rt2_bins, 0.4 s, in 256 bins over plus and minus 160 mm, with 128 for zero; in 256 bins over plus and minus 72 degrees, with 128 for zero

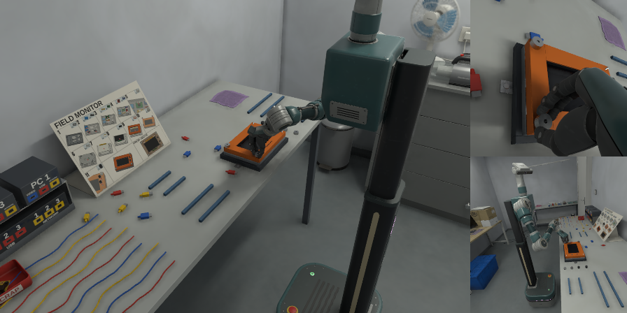R 384 -43 870, 0 1 -100, 88 -47 0, 13, tips 15 31 124, 24 58 125, 6 59 125, -10 43 56, -22 42 51. Base. Camera -196 1072 1715, 43 -70 -57, -86 -51 -2

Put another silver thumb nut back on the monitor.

0 129 128 129 129 128 97 209 126 115 131 130 137 131 128 134 130 128 128 128 128 128 128 128 128 128
